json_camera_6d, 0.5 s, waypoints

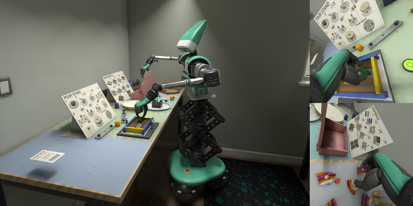R -102 -276 2201, 0 96 28, -77 18 -61, 27, tips 16 18 124, 15 76 125, 6 44 74, -10 40 66, -22 39 60. L -92 88 1368, -2 96 27, 100 0 6, 7, tips 16 -30 124, 16 -60 125, 7 -45 63, -10 -43 56, -22 -42 51. Base. Camera 546, 0 -96 -29
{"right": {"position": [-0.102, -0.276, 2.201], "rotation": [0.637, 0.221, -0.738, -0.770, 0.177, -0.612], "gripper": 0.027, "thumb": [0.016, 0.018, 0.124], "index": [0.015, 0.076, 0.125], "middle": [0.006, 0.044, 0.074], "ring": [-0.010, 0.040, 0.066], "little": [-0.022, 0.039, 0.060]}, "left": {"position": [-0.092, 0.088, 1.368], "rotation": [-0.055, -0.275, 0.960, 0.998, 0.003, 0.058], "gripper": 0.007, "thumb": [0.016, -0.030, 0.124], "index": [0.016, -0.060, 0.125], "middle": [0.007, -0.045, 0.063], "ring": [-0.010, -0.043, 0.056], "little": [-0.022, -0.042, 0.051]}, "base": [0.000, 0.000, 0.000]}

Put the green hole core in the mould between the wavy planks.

{"right": {"position": [-0.102, -0.276, 2.201], "rotation": [0.637, 0.220, -0.739, -0.771, 0.177, -0.612], "gripper": 0.027, "thumb": [0.015, 0.018, 0.124], "index": [0.015, 0.075, 0.125], "middle": [0.006, 0.044, 0.074], "ring": [-0.010, 0.040, 0.065], "little": [-0.021, 0.039, 0.059]}, "left": {"position": [-0.092, 0.091, 1.369], "rotation": [-0.056, -0.275, 0.960, 0.998, 0.003, 0.059], "gripper": 0.000, "thumb": [0.016, -0.039, 0.122], "index": [0.018, -0.049, 0.122], "middle": [0.007, -0.045, 0.063], "ring": [-0.010, -0.043, 0.056], "little": [-0.021, -0.041, 0.051]}, "base": [0.000, 0.000, 0.000]}
